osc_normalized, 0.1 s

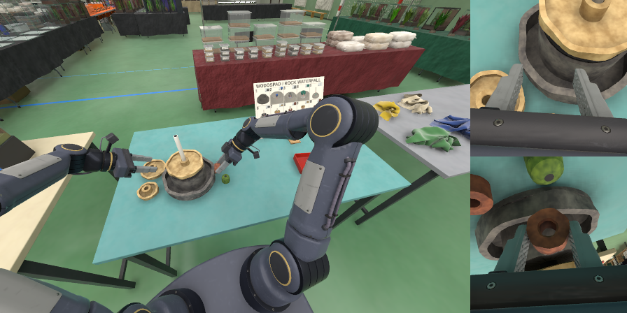R 468 -121 83, 3 66 -75, -94 27 21, 42. L 543 135 129, 19 -74 -64, -97 -25 0, 54. Base. Head -21 47. Camera 47 -29 606, 63 -25 -73, -37 -93 0

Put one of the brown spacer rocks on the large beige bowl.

[0.003, 0.002, 0.100, -0.045, 0.019, -0.035, 0.38, 0.000, 0.000, 0.000, 0.000, 0.000, 0.000, 0.01, 0.000, 0.000, 0.000, 0.000, 0.000]
